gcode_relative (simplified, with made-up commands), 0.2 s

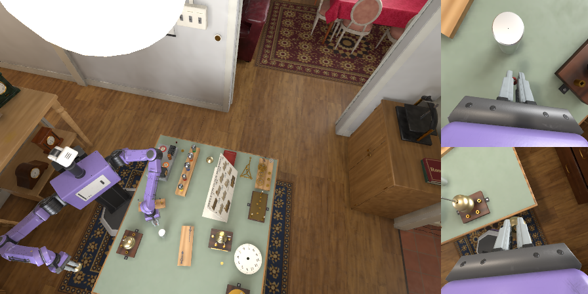R 479 -324 256, 42 15 -89, 34 -94 0, 15. L 548 155 60, 33 -15 -93, -41 -91 0, 12. Base. Camera 1100 188 1795, -34 37 -86, 70 71 3

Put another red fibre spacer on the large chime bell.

T1 G91 G1 X0.0 Y0.0 Z0.0 A0.0 B0.0 C0.0 S0.3
T2 G91 G1 X-5.6 Y-30.9 Z32.1 A0.0 B-0.1 C-0.4 S0.2
